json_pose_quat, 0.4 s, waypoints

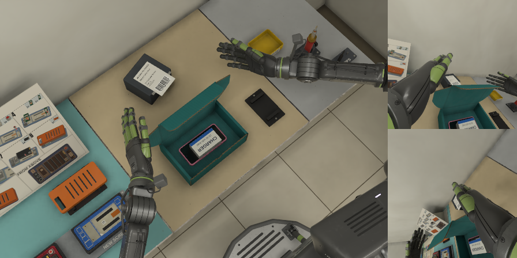R 587 -155 245, 28 96 5, 89 -23 -40, 30, tips 55 104 74, 26 144 97, 4 154 102, -17 145 97, -39 123 85. L 545 121 255, 23 -84 -49, -96 -10 -28, 30, tips 55 -104 75, 27 -144 96, 5 -153 102, -18 -145 97, -39 -121 88. Base. Camera 158 295 1360, 29 -21 -93, -63 -78 -2
{"right": {"position": [0.587, -0.155, 0.245], "rotation": [0.546, -0.622, -0.293, -0.478], "gripper": 0.030, "thumb": [0.055, 0.104, 0.074], "index": [0.026, 0.144, 0.097], "middle": [0.004, 0.154, 0.102], "ring": [-0.017, 0.145, 0.097], "little": [-0.039, 0.123, 0.085]}, "left": {"position": [0.545, 0.121, 0.255], "rotation": [0.236, 0.595, -0.627, 0.444], "gripper": 0.030, "thumb": [0.055, -0.104, 0.075], "index": [0.027, -0.144, 0.096], "middle": [0.005, -0.153, 0.102], "ring": [-0.018, -0.145, 0.097], "little": [-0.039, -0.121, 0.088]}, "base": [0.000, 0.000, 0.000]}

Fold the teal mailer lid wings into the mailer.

{"right": {"position": [0.587, -0.156, 0.245], "little": [-0.040, 0.122, 0.086]}, "left": {"position": [0.556, 0.129, 0.252], "rotation": [0.341, 0.619, -0.530, 0.469], "little": [-0.040, -0.123, 0.085]}}
